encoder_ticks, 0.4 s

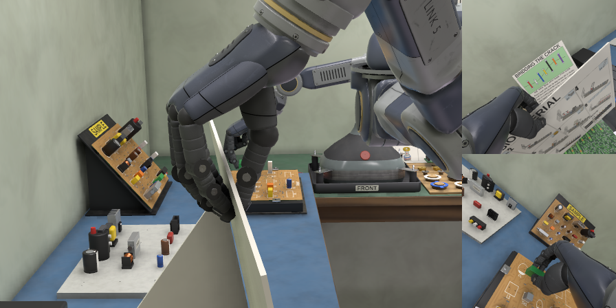R joints 83 91 -100 93 95 -39 -7, 505 -393 121, 6 1 -100, 97 25 6, 6, tips 15 35 124, 24 56 126, 5 57 125, -10 42 56, -22 41 51. L joints 104 100 -39 36 85 -109 -45, 170 715 377, -3 -10 -99, -97 -24 5, 0, tips 15 -39 123, 20 -52 124, 4 -50 124, -12 -48 122, -28 -50 109. Torso joints 545. Base. Camera 7 1209 531, 30 -93 -22, -95 -30 -3
2989,3086,906,3105,3129,1603,1973,6,15,35,124,24,56,126,5,57,125,-10,42,56,-22,41,51,3236,3187,1599,2455,3013,803,1534,0,15,-39,123,20,-52,124,4,-50,124,-12,-48,122,-28,-50,109,545,0,0,2048

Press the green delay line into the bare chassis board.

3136,3022,957,3016,3267,1501,1666,0,18,56,115,22,44,121,5,47,120,-11,42,56,-21,41,51,3233,3194,1599,2447,3013,801,1533,0,18,-73,105,19,-27,110,5,-41,119,-12,-46,121,-28,-50,109,541,0,0,2048
